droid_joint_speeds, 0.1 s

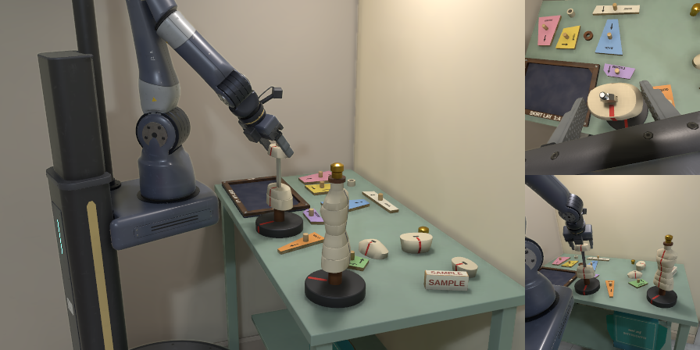R joints 46 1 135 60 34 81, 328 -123 230, 61 5 -79, 9 -100 0, 74. Torso joints 487. Base. Camera -508 -1314 638, 52 79 -31, 83 -56 -2

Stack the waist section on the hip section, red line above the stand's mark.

[-0.02, 0.43, 0.15, 0.90, -0.22, -1.03, 0.38, 0.000, 0.000, 0.000, 0.00]
